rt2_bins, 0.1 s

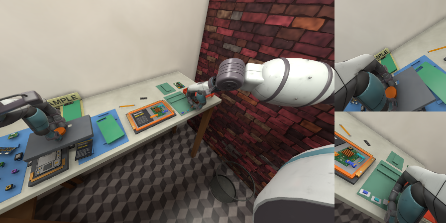R 564 -406 16, 0 0 -100, 100 -2 0, 0, tips 24 47 133, 28 68 135, 9 54 84. L 629 143 118, 2 -3 -100, -100 0 -2, 28, tips 21 -34 153, 33 -82 154, 9 -83 154. Base. Camera 248 -44 428, 60 -38 -70, -53 -85 0

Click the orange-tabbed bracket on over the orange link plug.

0 131 139 134 128 128 126 255 128 128 128 128 128 128 128 128 127 128 128 128 128 128 128 228 128 128 128 128 128 128 128 128 128 128 128 128
